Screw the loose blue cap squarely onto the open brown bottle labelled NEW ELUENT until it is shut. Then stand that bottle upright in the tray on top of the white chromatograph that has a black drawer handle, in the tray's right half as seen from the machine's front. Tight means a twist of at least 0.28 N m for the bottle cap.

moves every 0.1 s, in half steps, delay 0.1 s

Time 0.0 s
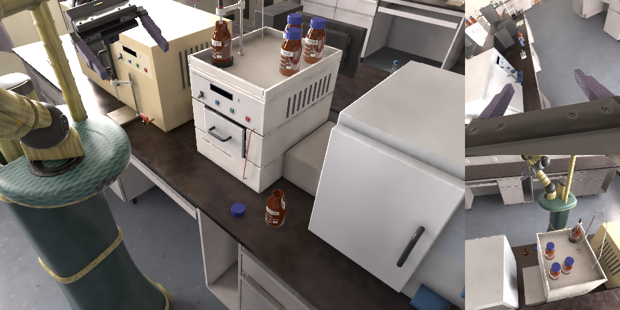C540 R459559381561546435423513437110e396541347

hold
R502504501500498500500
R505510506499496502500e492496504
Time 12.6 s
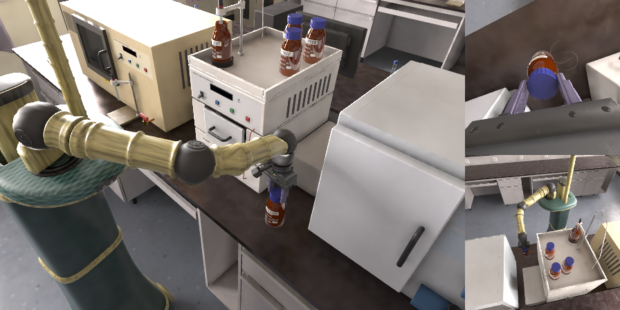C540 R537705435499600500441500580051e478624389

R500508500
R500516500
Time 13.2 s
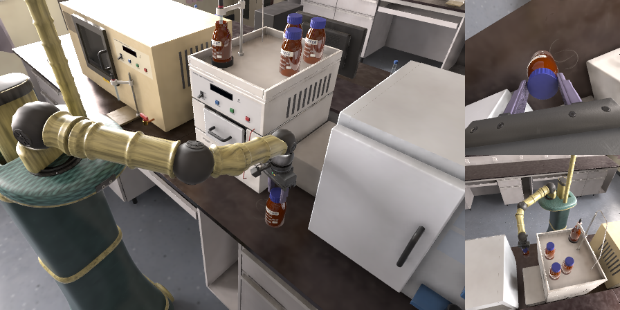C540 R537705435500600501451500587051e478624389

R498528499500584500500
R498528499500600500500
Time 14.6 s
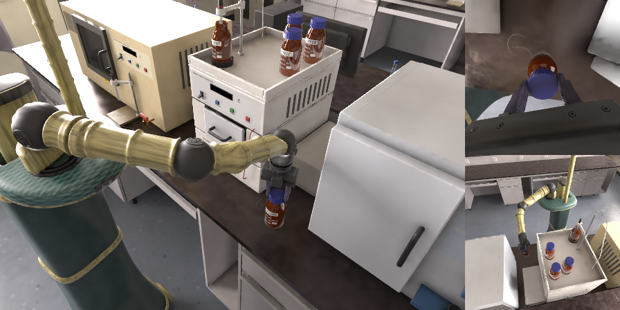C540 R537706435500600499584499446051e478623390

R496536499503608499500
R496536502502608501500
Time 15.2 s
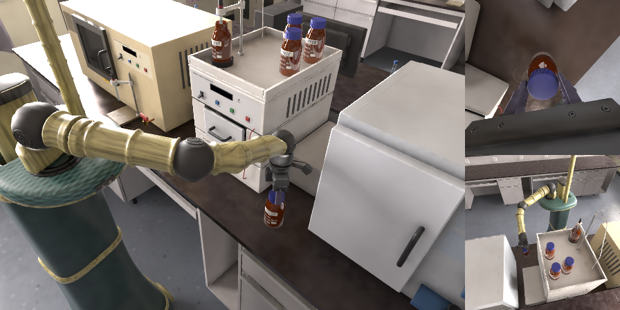C540 R537706435501600499470499405051e479622390

R498540503504606501500e498528499
R498542503504606501500
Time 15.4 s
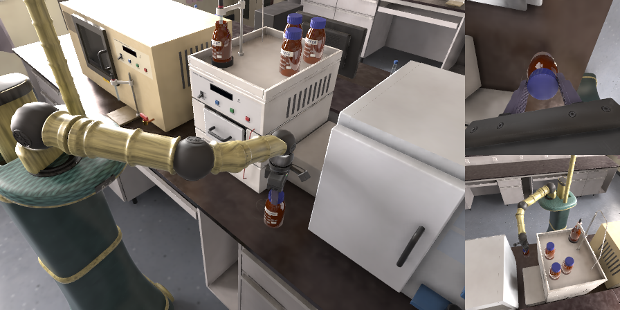C540 R537706435501600499443500418051e479623390

R497542501503600502500
R497542501503594502500
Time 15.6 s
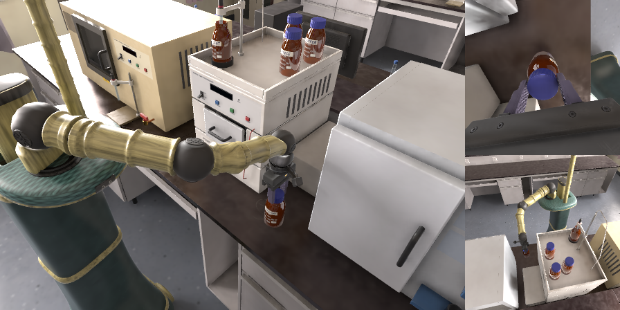C540 R537706435501600500412501452051e478623390

R497542501502588501500
R497542501501582503500
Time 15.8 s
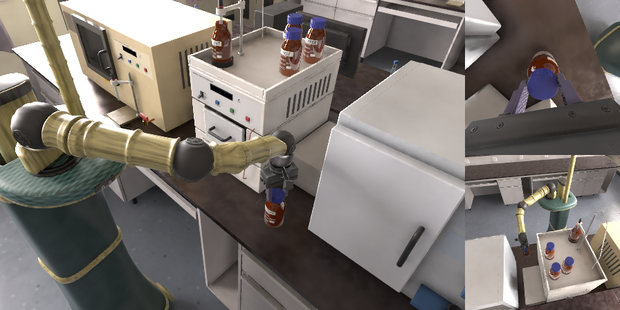C540 R537706435501600500403501475051e479622390

R497542501501572503500
R497542501501564503500
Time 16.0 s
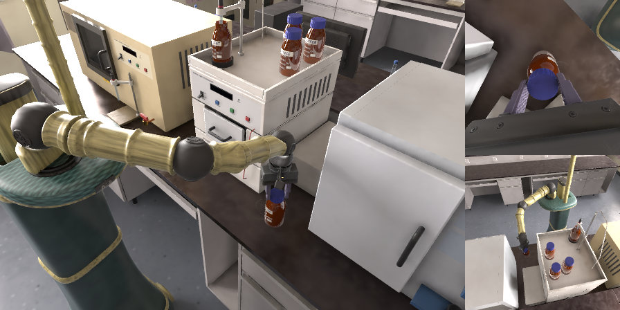C540 R537706435501600500400501504051e479622390

R496544499501554503500
R496542499501540503500
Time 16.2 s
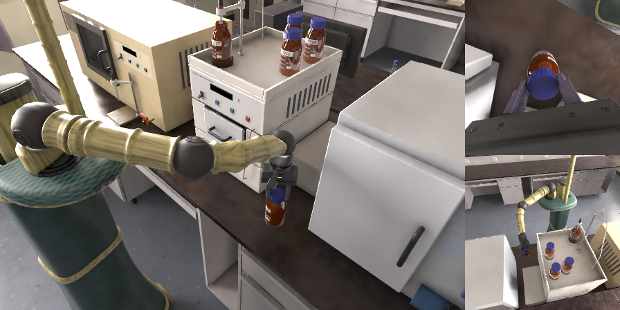C540 R537706435502600500404501526051e479622390

R496542499501524503500
R496540499
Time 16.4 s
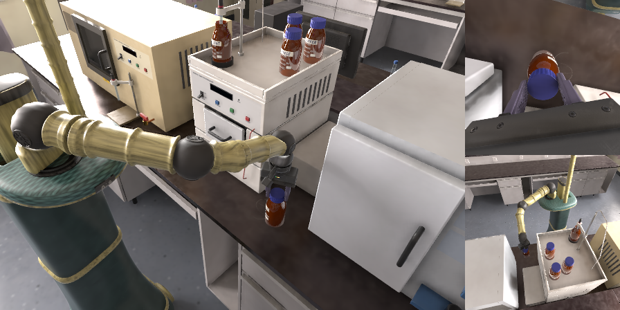C540 R537706435502600501407501538051e479622390

R496522499
R497504498
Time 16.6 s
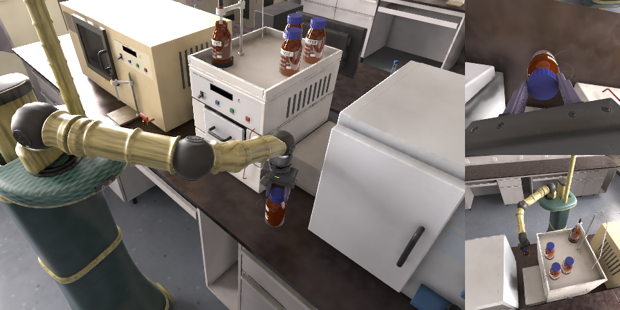C540 R537706435502600501408501540051e479621389

R498500499
hold
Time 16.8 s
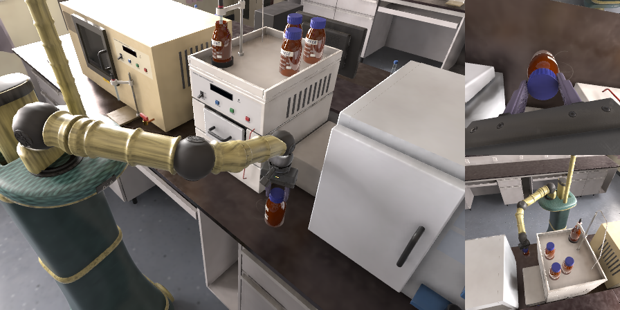C540 R537706435501600500408501540051e479621389

hold
hold
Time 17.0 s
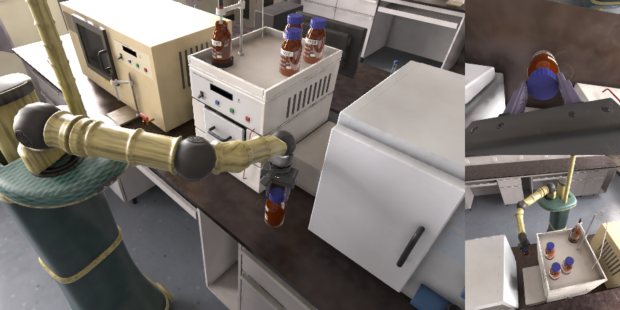C540 R537706435501600500408501540051e479621389

hold
R499502502
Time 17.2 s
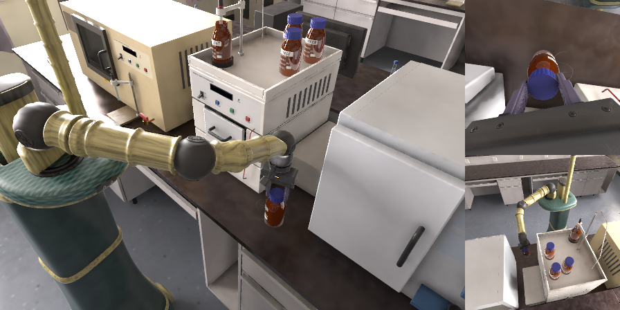C540 R537706435501600500408501540051e479621389

hold
hold
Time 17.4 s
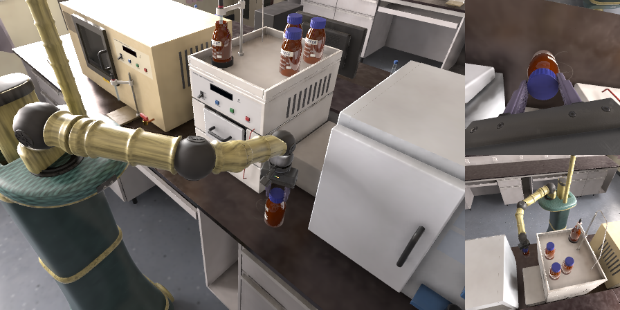C540 R537706435501600500408501540051e479621389

hold
R500502500501500503540
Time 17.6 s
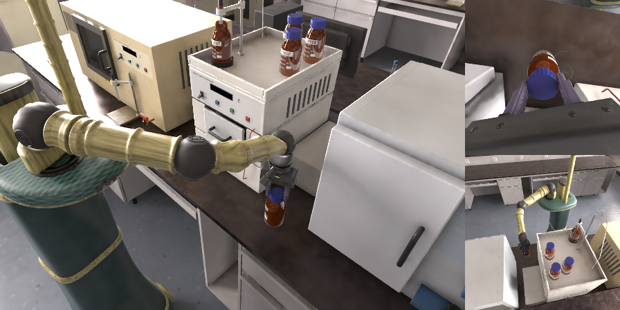C540 R537706435501600500408501540051e479621389

R500502500501500503540
R499502502499500502540
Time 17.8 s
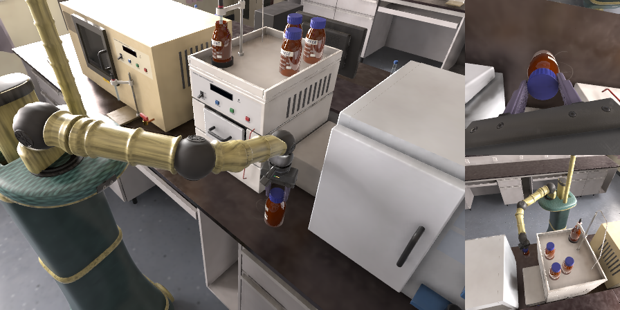C540 R537706435500600500408500540065e479621390

R497500501500500500534
R498500499500500500500
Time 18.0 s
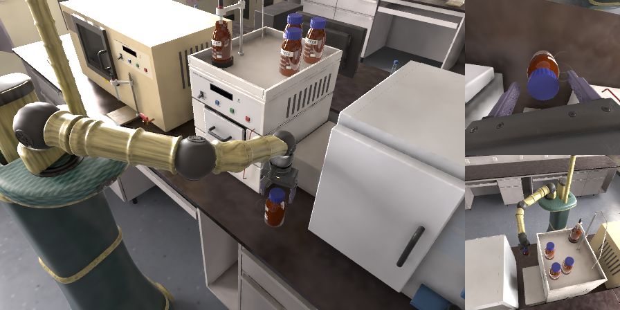C540 R537706436500600500408500540110e479621390

hold
R500500500500498500500
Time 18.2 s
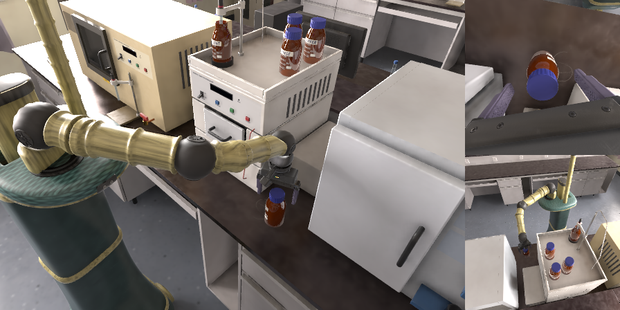C540 R537706435500600500408500540110e479621390

R499500502500490500500
R500498500500478500500
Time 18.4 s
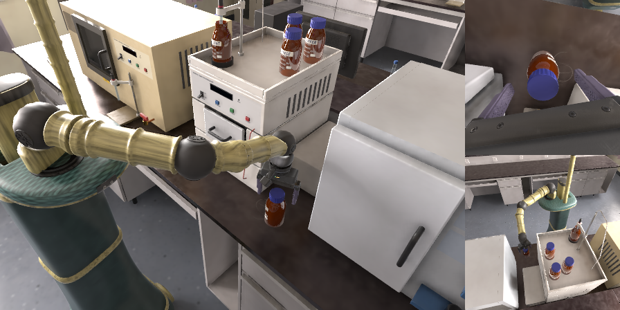C540 R537706435500600500408500539110e479621390

R500498500500458500500
R500498500500438500500
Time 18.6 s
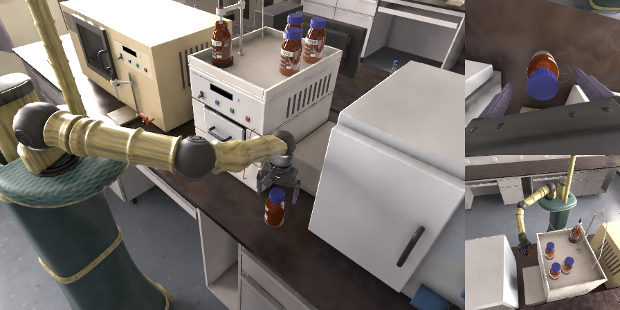C540 R537706435500600500404500528110e479621390

R498496499500422500500
R498496499498412499500e497506493
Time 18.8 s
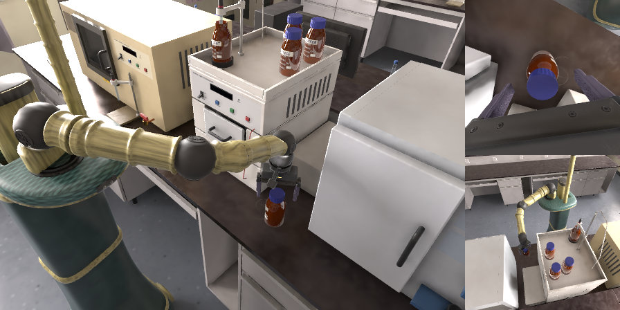C540 R537706435500600500400500502110e479621389

R498496499498408499500
R500498500498408499500
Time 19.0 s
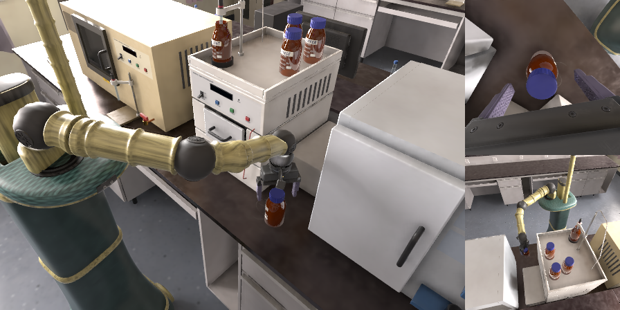C540 R537706435500600500405500469110e478622389

R500500500493416496500
R498504499488424489500
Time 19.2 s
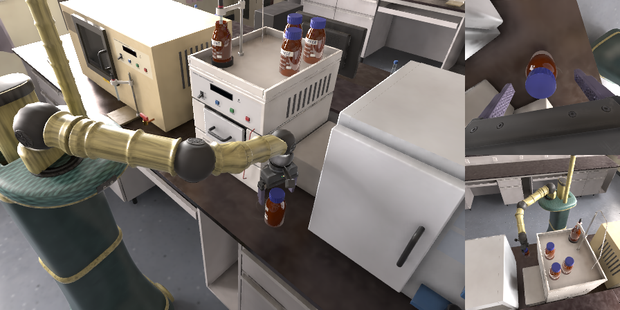C540 R537705435501600499421500439110e478621389

R497508498484436482500
R498510496482446473500
